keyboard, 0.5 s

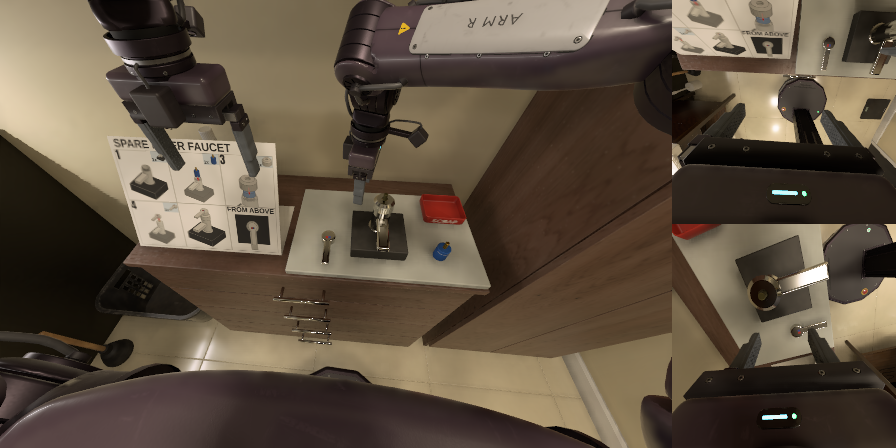R 60 346 386, 0 100 0, -29 0 -96, 67. L -181 202 277, 0 100 0, 99 0 -13, 110. Base. Camera 558, 0 78 63, 100 0 0

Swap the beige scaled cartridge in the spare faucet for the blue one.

R> d56 f1 w7 e34
